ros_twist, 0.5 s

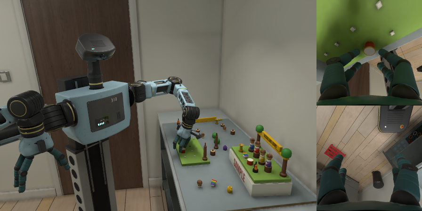R 280 -370 270, 0 0 -100, 0 100 0, 112, tips 19 -66 131, 19 66 131, -19 66 131, -19 -66 131. L 291 326 61, -31 -4 -95, 14 -99 0, 40, tips 18 28 131, 19 -28 131, -19 -28 131, -19 28 131. Base. Camera 926 -560 652, -63 71 -30, 76 65 -5

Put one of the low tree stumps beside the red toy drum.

right_twist: {linear: {x: 0.000, y: 0.000, z: 0.000}, angular: {x: 0.00, y: 0.00, z: 0.00}}
right_gripper: {position: 0.112}
right_thumb: {thumb_x: 0.000, thumb_y: 0.000, thumb_z: 0.000}
right_index: {index_x: 0.000, index_y: 0.000, index_z: 0.000}
right_middle: {middle_x: 0.000, middle_y: 0.000, middle_z: 0.000}
right_ring: {ring_x: 0.000, ring_y: 0.000, ring_z: 0.000}
left_twist: {linear: {x: -0.056, y: 0.180, z: 0.047}, angular: {x: 0.04, y: -0.18, z: 0.21}}
left_gripper: {position: 0.039}
left_thumb: {thumb_x: 0.000, thumb_y: 0.000, thumb_z: 0.000}
left_index: {index_x: 0.000, index_y: 0.000, index_z: 0.000}
left_middle: {middle_x: 0.000, middle_y: 0.000, middle_z: 0.000}
left_ring: {ring_x: 0.000, ring_y: 0.000, ring_z: 0.000}
cmd_vel: {linear: {x: 0.000, y: 0.000}, angular: {z: 0.000}}
